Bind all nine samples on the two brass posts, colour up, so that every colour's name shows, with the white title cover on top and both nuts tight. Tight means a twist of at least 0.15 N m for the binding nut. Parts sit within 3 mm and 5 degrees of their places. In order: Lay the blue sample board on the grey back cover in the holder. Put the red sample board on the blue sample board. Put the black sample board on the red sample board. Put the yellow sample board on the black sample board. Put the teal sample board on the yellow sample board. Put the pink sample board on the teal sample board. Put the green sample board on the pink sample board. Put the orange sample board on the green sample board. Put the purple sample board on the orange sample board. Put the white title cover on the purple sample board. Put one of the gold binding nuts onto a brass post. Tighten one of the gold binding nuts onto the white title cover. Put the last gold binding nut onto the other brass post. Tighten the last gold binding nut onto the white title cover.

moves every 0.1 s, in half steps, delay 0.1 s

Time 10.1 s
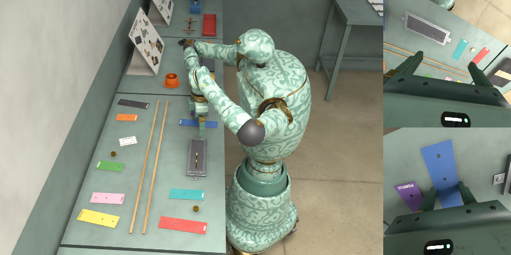C540 R517814635502600499489499401054e505740704 L511740542499600500512500401110e552701484

hold
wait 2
R500476502
R500452502
R502424500
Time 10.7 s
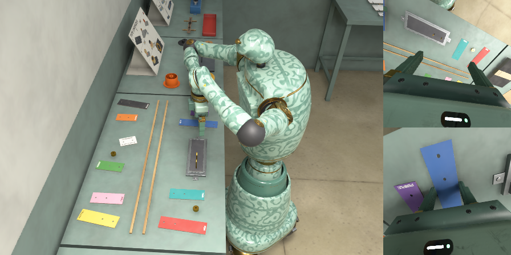C540 R517811635502600499489499401054e505737705 L511740542499600500512500401110e552701484

R502410500500500500500
R500422500
R500446500
R500472500
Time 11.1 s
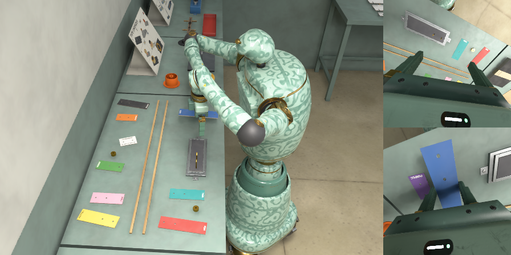C540 R517796635501600499489499401054e506729706 L512740542499600500512500401110e552701484

hold
R500498500
hold
hold
B503506507
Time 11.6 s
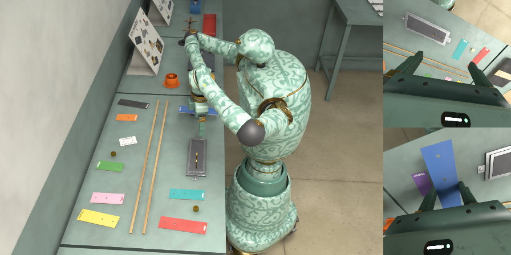C540 R517792635501600499489499401054e506727706 L511740542499600500512500401110e552701484

B509515518
B514524528
B518531535
B519533539
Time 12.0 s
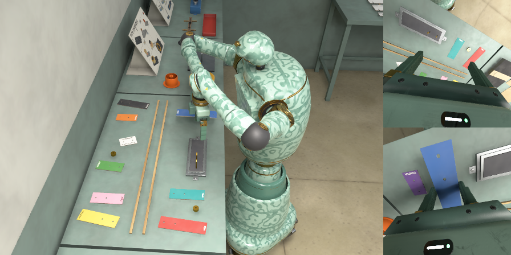C540 R512793622501600499495499400054e495727689 L512740529499600500518500402110e557701471

B518531537
B515526530
B510517520
hold
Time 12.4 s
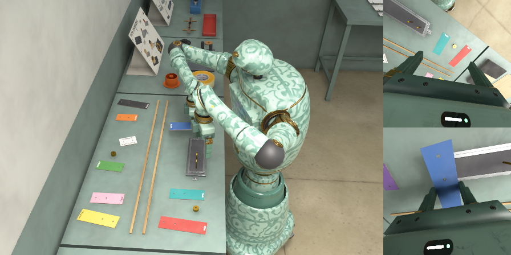C540 R507792602502600499504499400054e485727671 L515740509499600500527500404110e563701458

hold
hold
hold
hold
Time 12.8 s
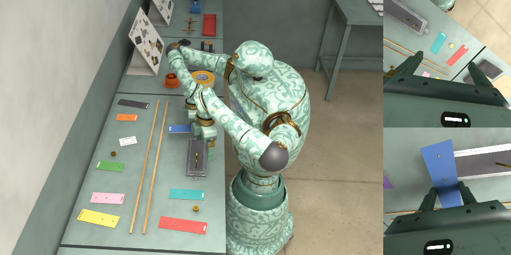C540 R506792599501600499505499400054e483727667 L516740507499600500528500404110e565701456

hold
hold
R498500490500520500500
R495500476500542500500
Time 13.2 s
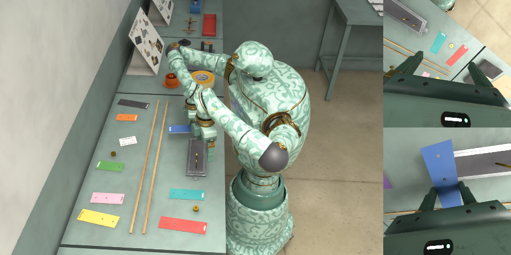C540 R506792599501600499504499400054e483728667 L516740507499600500528500404110e565701456

R491500467500560500500
R491500463500568500500
R491500463500572500500
R490500461498572500500
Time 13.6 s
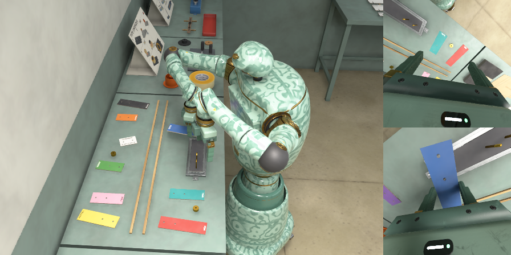C540 R504793592502600500461500408054e480731659 L516740506499600500528500404110e565701456

R490500461498572500500
R490500461500572500500
R490500461500572502500
R490500461500574502500
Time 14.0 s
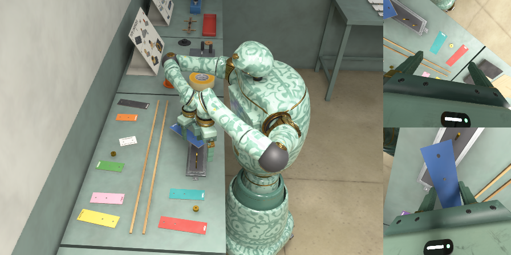C540 R502793585502600499423501436054e479734654 L516740506499600500528500404110e565701456

R490500461498574500500
R491500463498570500500
R492500469498560500500
R495500474500546500500
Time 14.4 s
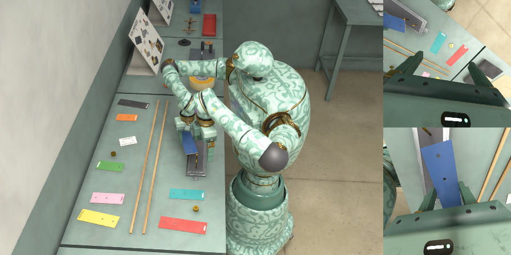C540 R500793575501600499401501489054e478739645 L516740506499600500528500404110e565701456

R497500486500526500500
hold
hold
hold
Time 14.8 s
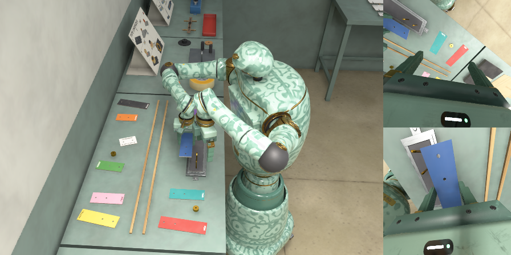C540 R499793573501600499400501506054e478740643 L516740506499600500528500404110e565701456

R502500500500500500500
hold
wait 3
R513498495
R528498488
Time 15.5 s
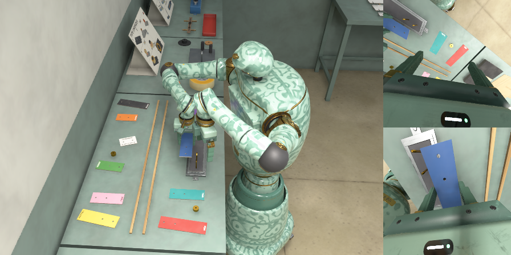C540 R499793573501600499400501506054e478740642 L516740506499600500528500404110e565701456

R543500481
R547500480
R540502484
R528502488
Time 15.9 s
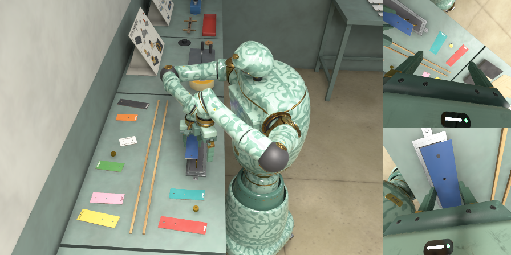C540 R508793569501600499400501506054e478742635 L516740506500600500528500404110e565701456

R517504493
R509504496
R504506499
R502508500
